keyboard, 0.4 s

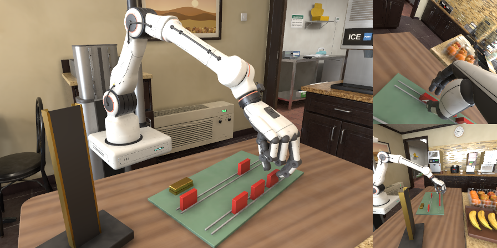R 248 356 655, 0 100 0, 68 0 -73, 25, tips 21 44 177, 34 89 178, 9 90 178, -14 57 94, -31 55 84. Camera 421, -1 32 95, 100 2 0

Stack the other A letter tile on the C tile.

> f12 x15 thumb 0 5 0 index 0 -8 0 middle 0 -6 0
